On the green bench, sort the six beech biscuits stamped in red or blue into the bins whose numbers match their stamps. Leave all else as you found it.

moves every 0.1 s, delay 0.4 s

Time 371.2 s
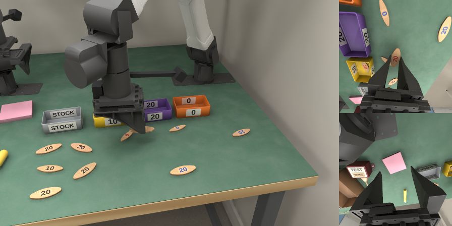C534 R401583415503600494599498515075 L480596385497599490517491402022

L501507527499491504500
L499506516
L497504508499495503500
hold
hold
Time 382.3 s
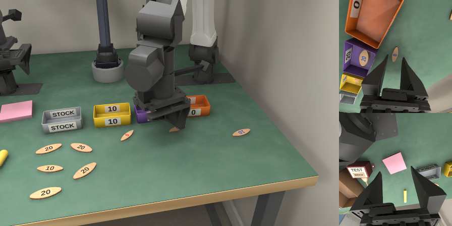C534 R401583416503600494599498515075 L501604394498600491558494419036

L501507502502500500500
hold
hold
hold
L506489505502502499500
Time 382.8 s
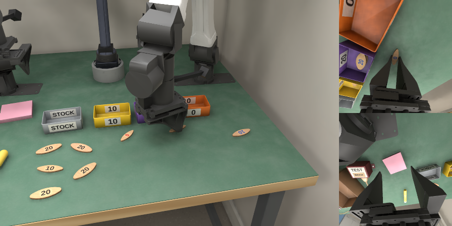C534 R401583416503600494599498515075 L501607393498600490558494419014

L510472510502503498500
L516461524502506497500
L521453537501509497500
L524454545498510499500
L527466552498512499500
L528488553500512497500
L525505545501512497500
L518512531501510497500
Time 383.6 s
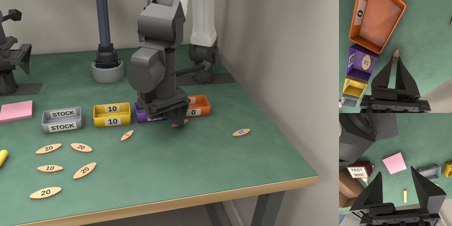C534 R401583416503600494599498515075 L503601396499600492556494417013

L512513519500509497500
L506509508
L503505501498505499500
hold
hold
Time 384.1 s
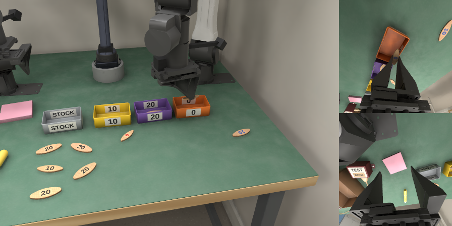C534 R401583416503600494599498515075 L510594412498599490547492412013

L499515496
L499528496
L500534498499502499500
L502534500501502498510
L501526499501502498505
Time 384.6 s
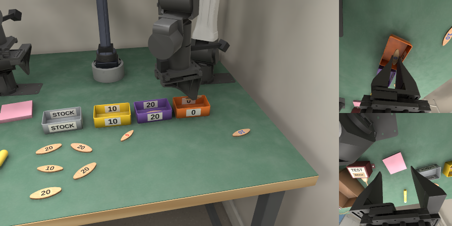C534 R401583416503600494599498515075 L511596414498600491544493410013

L500515497499502499500
hold
hold
hold
hold
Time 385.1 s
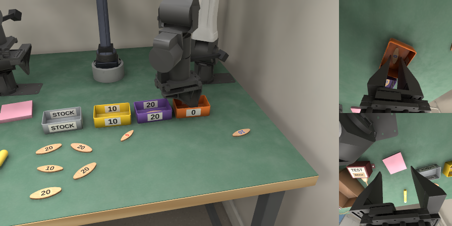C534 R401583416503600494599498515075 L512604415499600493543494410018

hold
hold
L503488501500501498500
L506471502501501498500
L509460498500499498500
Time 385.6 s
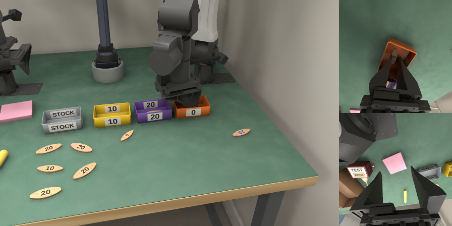C534 R401583416503600494599498515075 L512605414499600492543493410018

L513453489498497499500
L523459475496495499500
L538473467498495498511
L549488459499495497500
L555499452500497497516
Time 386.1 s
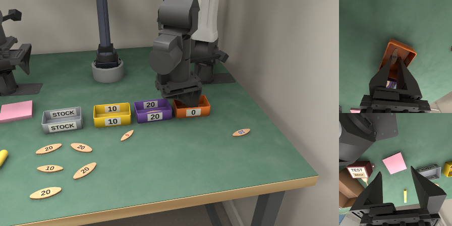C534 R401583416503600494599498515075 L512603415500600493543494410018

L557507448500499497500
L557511446500500498500
L552513450498501499500
L544514457498501499500
L531516473500502500500
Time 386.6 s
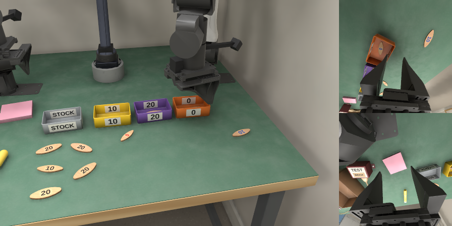C534 R401583416503600494599498515075 L523593404501599489551490415041

L518516487501502500500
L509513494502502501500
hold
hold
hold
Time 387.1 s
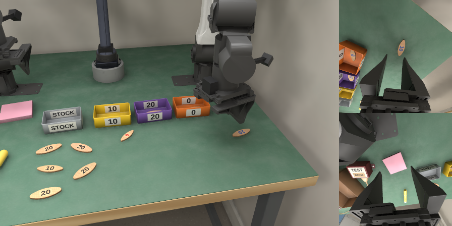C534 R401583416503600494599498515075 L540598391503599491555490417041

L503515496499501501500
L505524496
L505530498
L503531503501501501500
L502525503
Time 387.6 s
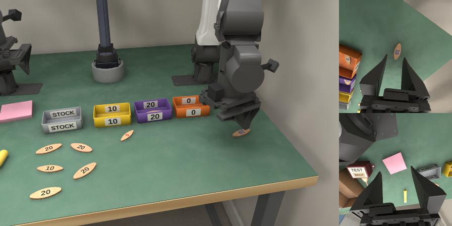C534 R401583416503600494599498515075 L542600390503600492554492416041

hold
hold
L500509499500500501460
hold
hold
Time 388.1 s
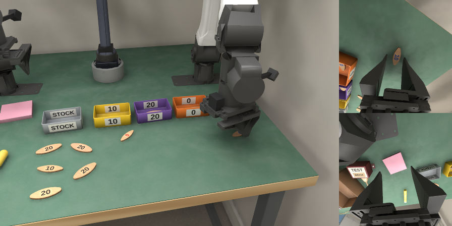C534 R401583416503600494599498515075 L543607391504600492553492416041

hold
hold
hold
L490491504
L478476506
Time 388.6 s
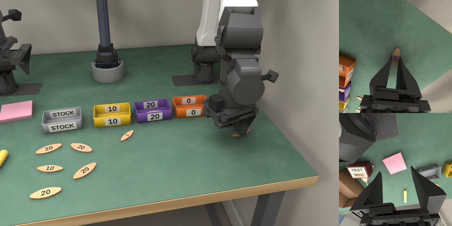C534 R401583416503600494599498515075 L543607390504600491553491416017

L461469509500499502500
L444464511499499503500
L432464509497498503500
L427471510497496504500
L425481514500495504500
L424488516502494504500
L423489518503493504500
L422489517
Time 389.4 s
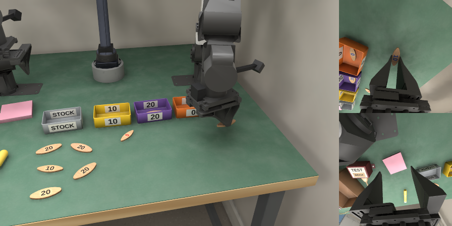C534 R401583416503600494599498515075 L529599392502600491550491414017

L422492518503492503500
L423495520504492503500
L425497523
L425498524504493503500
L424499523504493503500
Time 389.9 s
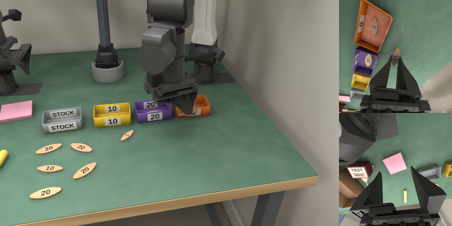C534 R401583416503600494599498515075 L504595395498600490550492414017

L423501522
L429503519503493502500
L437506517503493502500
L452508513502494502500
L467509508502494502500
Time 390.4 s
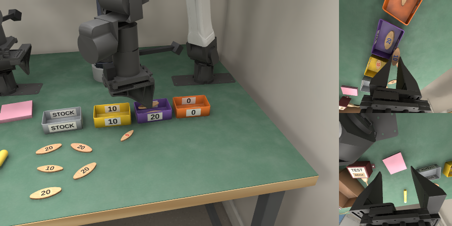C534 R401583416503600494599498515075 L479594401495600492552495415017

L480508505
hold
hold
L492502500
L492504500
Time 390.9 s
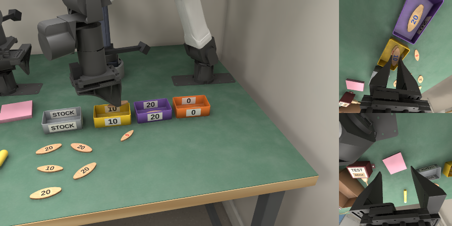C534 R401583416503600494599498515075 L460595405493599492555497417017

L492516499
L492530499
L493536501502500500500
L497538503503500499510
L499532505503500498505
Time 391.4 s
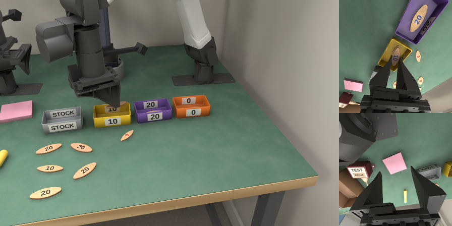C534 R401583416503600494599498515075 L460596406493600493557498418017

hold
hold
hold
hold
hold
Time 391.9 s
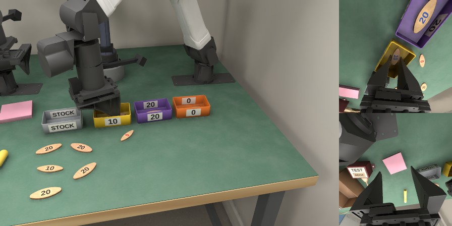C534 R401583416503600494599498515075 L459605405494600494557498418022

hold
L500508505
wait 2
L504487503501499499500
L508468499500497499500
L508456494499491500500
L507450485498485502500
L509459474498479504500
L517475463500474503507
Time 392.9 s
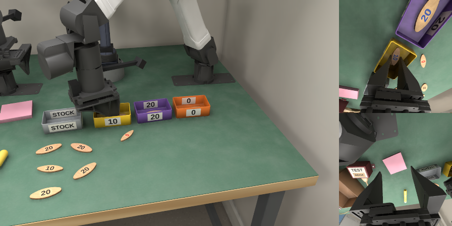C534 R401583416503600494599498515075 L458605405493600493557498418022

L525493455501471502500
L529507452502471502507
L528519460504471501500
L525528473506473499500
L517526485506477500500
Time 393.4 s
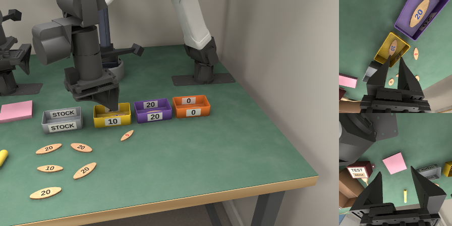C534 R401583416503600494599498515075 L460595400493599491566498425029

L508520493504482500500
hold
L499511501502492501500
hold
hold
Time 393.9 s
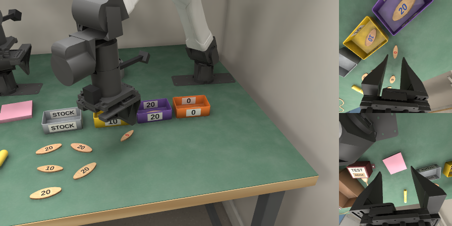C534 R401583416503600494599498515075 L471598387496600492585499448036

L495520501502498501500
L491530500501499501500
L492536502502500501500
L495538504503500500500
L498531505
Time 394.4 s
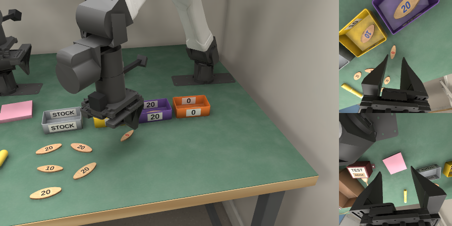C534 R401583416503600494599498515075 L471599386496600491590500456036

hold
L497513503
L497511503501499501463
hold
L498511502
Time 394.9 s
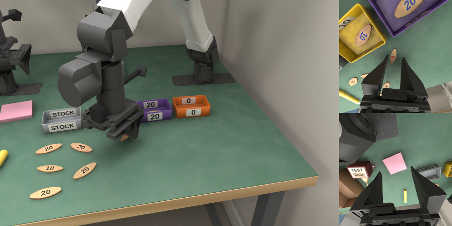C534 R401583416503600494599498515075 L470606386496600492590500456036

hold
hold
hold
L510492505500503499500
L521475510500506498500
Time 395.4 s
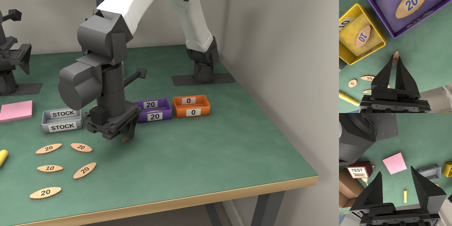C534 R401583416503600494599498515075 L470607387495600493590501456013

L535466518499511497500
L547460528498516497500
L557459534497519497500
L564466539497521497500
L567477542498522496500
L568487543499523495500
L568493542499524494500
L565497538498524495500
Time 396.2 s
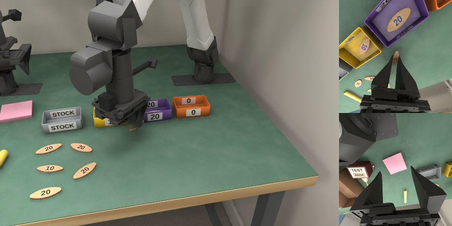C534 R401583416503600494599498515075 L478599392496600492586500449013

L558503531496525496500
L548509523496525496500
L536513514496522497500
L523513506497518498500
hold
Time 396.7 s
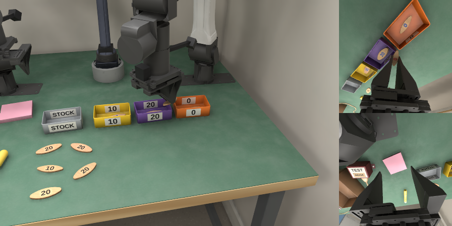C534 R401583416503600494599498515075 L499593406497600492574496433013

L507505495
hold
hold
L503514496
L502525496498501499500
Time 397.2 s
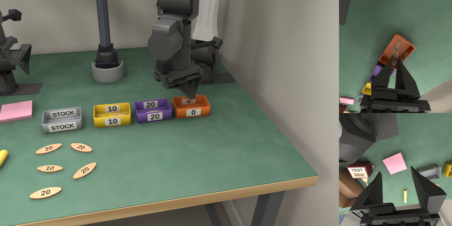C534 R401583416503600494599498515075 L511596414499600492559494419013

L503531498499501499500
L504530499500501498510
L503523498500501498505
hold
L502508496
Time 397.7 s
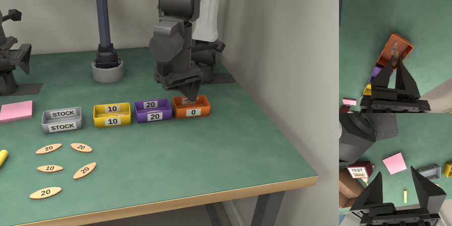C534 R401583416503600494599498515075 L511598413498599490555493417013

hold
hold
hold
hold
hold
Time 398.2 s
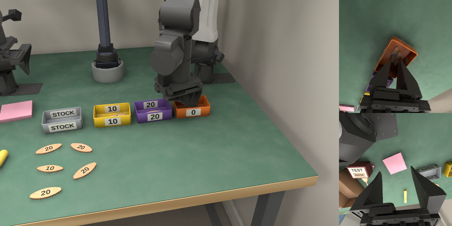C534 R401583416503600494599498515075 L511605414498600491555493417018

L505487503501500498500
L506471506
L507460510502501497500
L507451512
L506449513499500499500
L507452517500499499540
L506459518500499499540
L505463515499499499540
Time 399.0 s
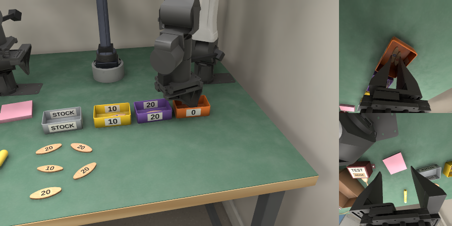C534 R401583416503600494599498515075 L512602414499600492555494417018

L503472511499499499526
hold
L502488505
hold
hold
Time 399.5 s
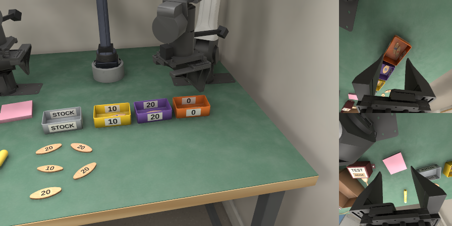C534 R401583416503600494599498515075 L512588417498599489555492417063

hold
hold
hold
hold
hold
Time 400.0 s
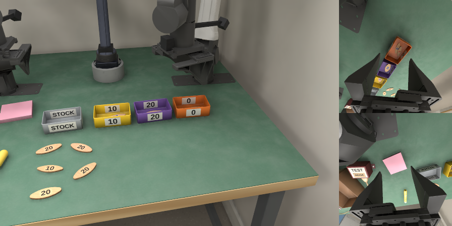C534 R401583416503600494599498515075 L513585419498600490555493417075

hold
hold
hold
hold
hold
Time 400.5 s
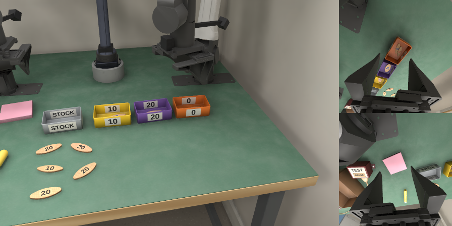C534 R401584416503600494599498515075 L513585419499600491555493417075

hold
hold
hold
hold
hold
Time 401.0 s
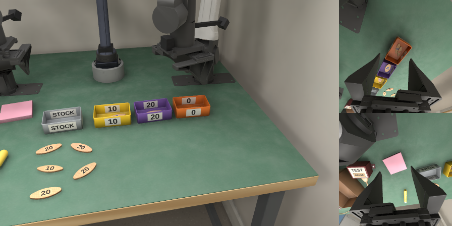C534 R401584416503600494599498515075 L513585419499600491555493417075

done
